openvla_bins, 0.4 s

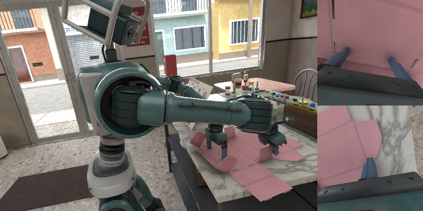R 509 200 802, 46 80 39, 19 35 -92, 0. L 278 228 886, 12 94 31, 30 26 -92, 110. Base. Camera 530, -11 -95 -30

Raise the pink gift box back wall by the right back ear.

105 112 117 126 126 136 0 128 128 128 128 128 128 255 128 128 128
